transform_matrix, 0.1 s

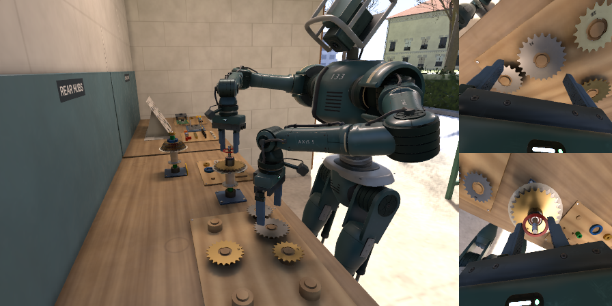R 474 -20 184, 0 1 -100, 70 -71 -1, 44. L 420 236 69, 0 0 -100, 70 71 0, 110. Base. Camera 682 866 453, -22 -93 -30, -97 24 -2
right matrix: 0.711 0.703 -0.001 0.474 0.703 -0.711 0.006 -0.020 0.003 -0.005 -1.000 0.184; gripper: 0.044
left matrix: -0.714 0.700 -0.005 0.420 0.700 0.714 0.000 0.236 0.003 -0.003 -1.000 0.069; gripper: 0.110
base: 0.000 0.000 0.000

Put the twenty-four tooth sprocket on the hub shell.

right matrix: 0.711 0.703 0.001 0.474 0.703 -0.711 0.006 -0.020 0.005 -0.004 -1.000 0.169; gripper: 0.034
left matrix: -0.712 0.702 0.000 0.417 0.702 0.712 0.002 0.249 0.001 0.001 -1.000 0.061
